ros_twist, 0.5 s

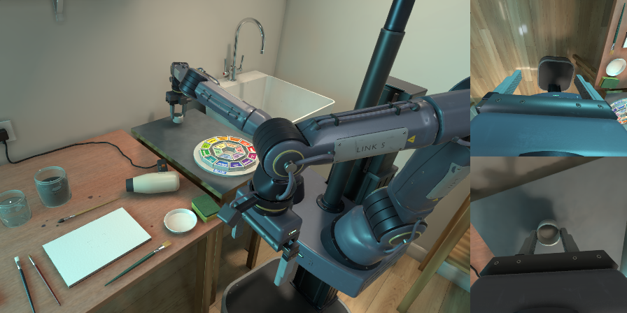R 82 -817 56, 0 -8 -100, -100 2 0, 48. L 427 126 279, 0 0 -100, 0 -100 0, 110. Base. Camera 715 363 720, -55 -63 -55, -79 60 10

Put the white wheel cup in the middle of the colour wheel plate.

right_twist: {linear: {x: -0.043, y: 0.265, z: 0.055}, angular: {x: 0.01, y: -0.01, z: 0.00}}
right_gripper: {position: 0.045}
left_twist: {linear: {x: 0.000, y: 0.001, z: 0.000}, angular: {x: 0.00, y: 0.00, z: 0.00}}
left_gripper: {position: 0.110}
cmd_vel: {linear: {x: 0.000, y: 0.000}, angular: {z: 0.000}}
